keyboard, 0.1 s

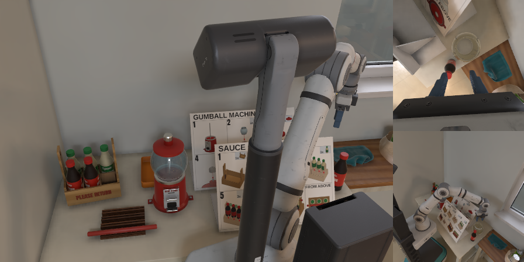R 528 668 1110, -1 100 0, 35 0 94, 48. Base. Camera 943, 1 54 84, 100 -1 0

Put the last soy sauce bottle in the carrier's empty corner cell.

> d10 f18 s11
